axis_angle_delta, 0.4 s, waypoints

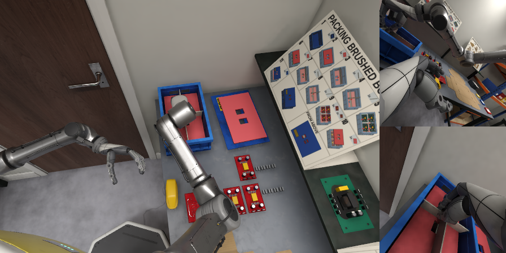R 691 -118 905, 9 -2 -100, 91 40 7, 0, tips 17 43 134, 26 58 136, 7 58 136, -11 47 60. L 370 -23 953, -78 -59 -20, -60 80 0, 81, tips 11 -2 134, 24 -100 135, 6 -99 135, -11 -100 132. Base. Camera 187 -297 1766, 47 12 -88, 25 -97 0

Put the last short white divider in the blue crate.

right position: 0.0 0.0 -0.3; rotation: 0.13 -0.94 0.31 0.2; gripper: 0.2; thumb: 0.0 -0.2 -0.1; index: 0.0 0.2 -0.1; middle: 0.0 0.2 0.0; ring: 0.0 -0.1 0.0
left position: 0.0 0.0 0.0; gripper: 8.1; thumb: 0.0 0.0 0.0; index: 0.1 0.0 0.0; middle: 0.0 0.0 0.0; ring: 0.0 0.0 0.0
base: 0.0 0.0 0.0
